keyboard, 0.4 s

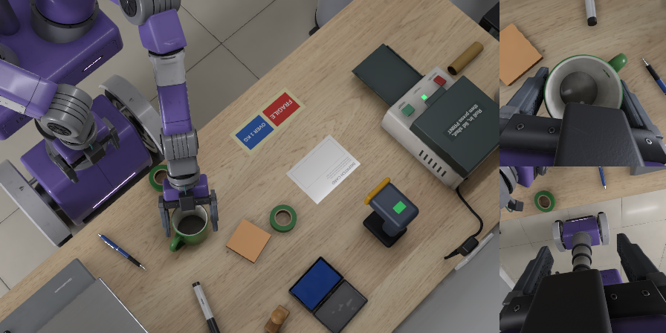R -287 1305 497, 0 100 0, -73 0 -69, 94. L -104 1520 418, 8 81 -58, -99 0 -13, 94. Camera 1578, 2 94 35, 100 -2 0

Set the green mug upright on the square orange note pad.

L> d1 x26
